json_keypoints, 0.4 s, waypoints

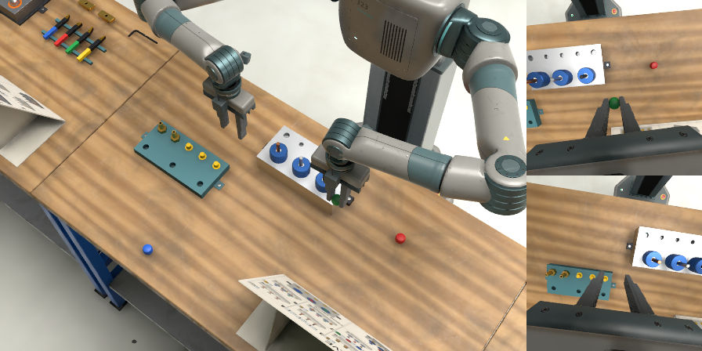R 502 -188 162, 0 0 -100, 0 100 0, 48. L 513 148 171, 1 1 -100, -7 100 1, 24. Base. Camera 1227 569 1701, -37 -34 -86, -62 78 -4
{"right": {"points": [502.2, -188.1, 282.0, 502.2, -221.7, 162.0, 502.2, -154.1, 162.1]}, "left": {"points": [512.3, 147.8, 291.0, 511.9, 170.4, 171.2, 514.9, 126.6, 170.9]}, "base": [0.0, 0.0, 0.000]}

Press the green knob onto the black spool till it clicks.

{"right": {"points": [502.2, -188.6, 282.0, 502.3, -222.3, 162.0, 502.2, -154.7, 162.1]}, "left": {"points": [454.8, 68.7, 288.2, 454.5, 79.9, 168.3, 453.8, 59.1, 168.1]}, "base": [0.1, -0.1, 0.000]}
